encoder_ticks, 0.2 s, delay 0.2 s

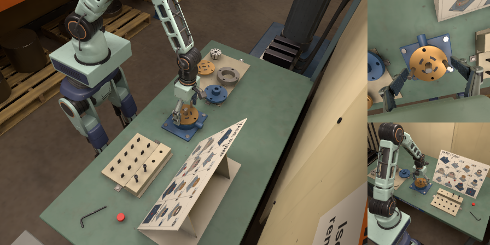R joints -14 35 -9 116 10 30 -2, 466 45 60, 0 0 -100, -2 -100 0, 125. Torso joints 440. Base. Camera 809 -616 924, -29 55 -78, 86 51 4
1894,2443,1945,3363,2166,2391,2027,125,440,0,0,2048

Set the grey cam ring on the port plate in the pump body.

1851,2358,1923,3346,2139,2493,2075,125,440,0,0,2048
